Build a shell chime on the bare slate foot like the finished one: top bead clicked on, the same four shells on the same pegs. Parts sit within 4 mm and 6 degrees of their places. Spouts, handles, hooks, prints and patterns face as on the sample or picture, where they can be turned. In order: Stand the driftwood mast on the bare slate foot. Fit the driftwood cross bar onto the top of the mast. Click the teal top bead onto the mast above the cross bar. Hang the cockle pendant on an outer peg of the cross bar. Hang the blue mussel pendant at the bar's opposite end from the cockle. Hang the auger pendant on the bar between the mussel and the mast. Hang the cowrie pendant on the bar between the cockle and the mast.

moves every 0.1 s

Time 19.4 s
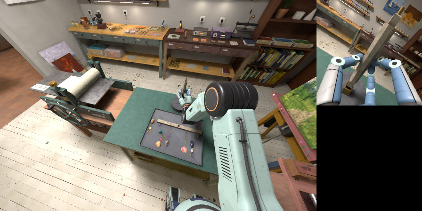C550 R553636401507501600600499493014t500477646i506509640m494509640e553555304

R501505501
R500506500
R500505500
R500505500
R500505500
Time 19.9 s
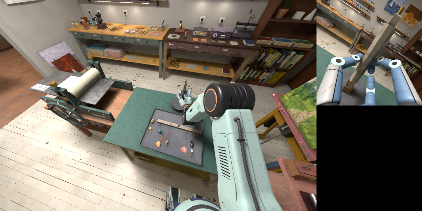C550 R553639401507501600600499493014t500477646i506509640m494509640e553558305

R500505500
R500506500
R500508500
R500508500
R500508499499500500500
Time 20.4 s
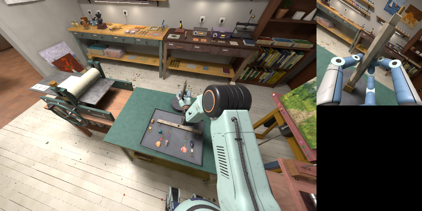C550 R553641401507500600600500493014t500477646i506509640m494509640e553560306

R500508499
R500509500
R500509500
R500509500
R500508500
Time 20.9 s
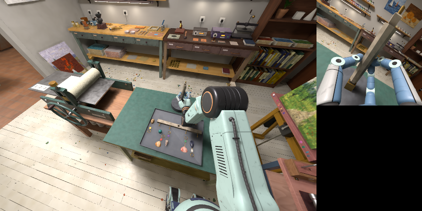C550 R553644401507500600600500493014t500477646i506509640m494509640e553562307

R500508500
R500508500
R500509499
R500509499
R500510499
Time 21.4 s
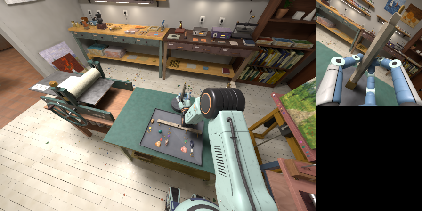C550 R553646401507500600600500493014t500477646i506509640m495509640e553565309

R500511499
R500500501499500500500
R500499500
hold
hold
hold
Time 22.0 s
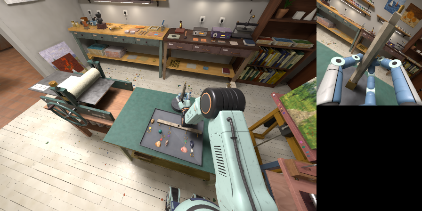C550 R553646401507500600600500493014t500476646i506509640m496509640e553564308

hold
R500501499499500499500t500527485i483486486m516487486
Rt500517492i493492495m505493495
Rt500500499i511503504m488504504
Rt500490501i522509507m477510507
Rt500489501i524510507m475510507
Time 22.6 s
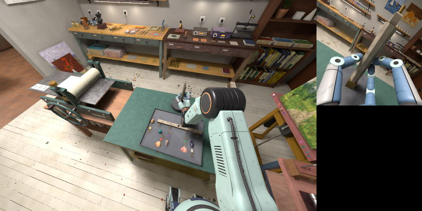C550 R553646401507501600600500493026t500474646i514512643m487513643e553564308

Rt500490501i522507504m480506504
Rt500496500i508502501m492501501
Rt500500499i501499500m499499500
Rt500501500
R500500499i498499499
R500500495
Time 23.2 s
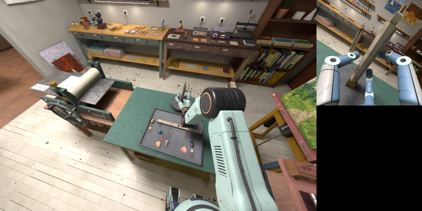C550 R553646401507501600600499493053t500465646i530517647m470518647e553564308

R499500486
R498500478499499499500
R498500474495498497500
R498500476491496494500
R498500482488495491500
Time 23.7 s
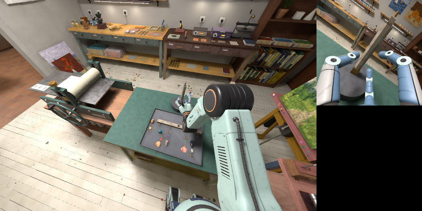C550 R552646390503508600600494497053t500466647i529517646m470517647e554557305

R498500486487494490500
R498500488487493490500
R497501488486493489500
R496501488486493489500
R496501488487493490500
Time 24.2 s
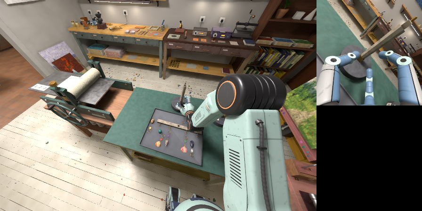C550 R550648382496533594596476513053t500466647i529517646m470517647e556544297

R497501488487493490500
R497502488487493490500
R497503488487493490500
R497503488487492490500
R496503488487492490500
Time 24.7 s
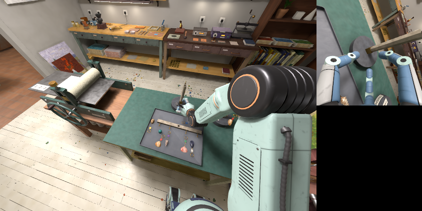C550 R548650375491556583587463534053t500466647i529517646m470517647e556535289

R496503487487492490500
R496504487486492490500
R497504487486492491500
R497504487487492491500
R496505487487491491500
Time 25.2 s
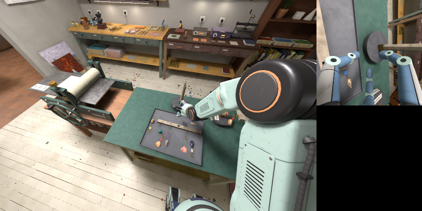C550 R546652367492576565573460556053t500466647i529517646m470517647e555529284

R496506488487491491500
R495507488487491492500
R495507487486491492500
R496508487486491492500
R495509487487491492500
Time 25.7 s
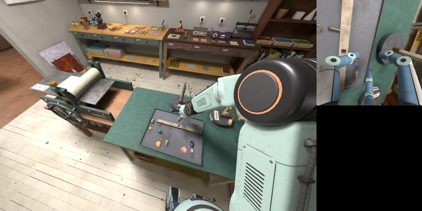C550 R544657360495590542555467577053t500466647i529517646m470517647e553529283

R495510487487491492500
R495511487487491493500
R495513488487491493500
R495514488488491494500
R497514490490492495500
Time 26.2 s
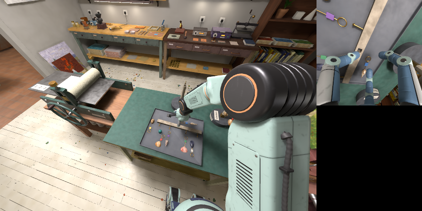C550 R541663352503598519536481591053t500466647i529517646m470517647e549533287

R498511493493495497500
R498508496496497498500
R499504499
hold
hold
hold
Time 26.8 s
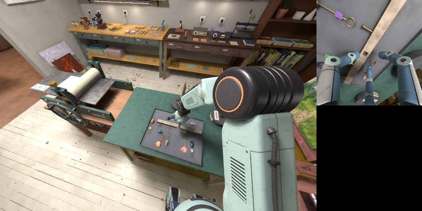C550 R541667350505599513531486594053t500466647i529517646m470517647e548536290

hold
R501502500495500501500
R502505500491500503500
R502512501491500503500
R501516501493501503500
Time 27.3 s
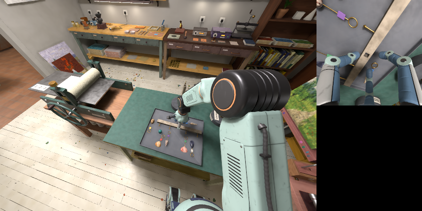C550 R541671349502600502531498595053t500466647i529517646m470517647e549539293

R500517500
R500515500499500500500
R500511500
R500507500
R500504500
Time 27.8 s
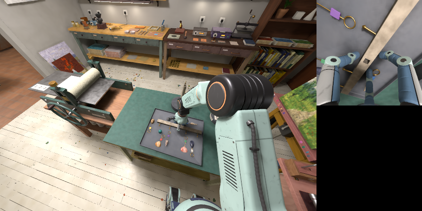C550 R541677350501600500532500595053t500466647i529517646m470517647e549545297

hold
R500500500
hold
Rt500506500i496497501m506496500
Rt500505500i498499500m503498499
Rt500509498i489494497m511493496
Rt500519492i476486488m524486488
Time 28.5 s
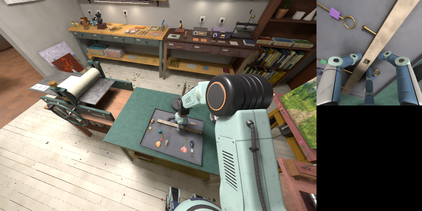C550 R541677350501600500532500595037t500473646i523513645m478513645e549545297

Rt500528486i466480479m534480479
Rt500528485i472482481m529482480
Rt500531484i483483488m520481485
Rt500530484i491483492m510481491
R500499500t500528486i493482493m508481492
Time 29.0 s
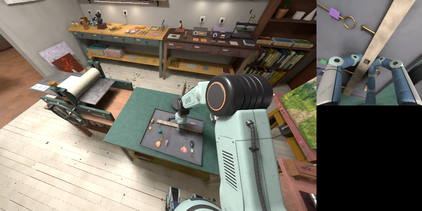C550 R541677350501600500532500595017t500474645i506511640m495511640e549545297

R500496500t500526487i495482494m505481492
R500492500t500525488i498483495m503481493
R500485500t500523489i501484496m499482495
R500479500t500522490i503485498m497483497
R500479500t500521491i506486499m495484498
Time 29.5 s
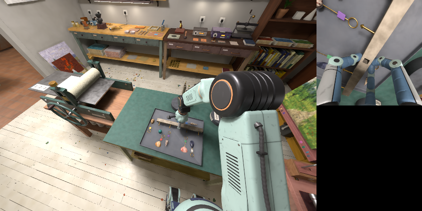C550 R541670350501600500531500595017t500473646i507509641m494509641e549541295

R500482500i507487500m493484498
R500488500t500521491i508487500m492485499
R500493500t500520491i508488499m492486499
Ri508488499m493487499
Ri507489499
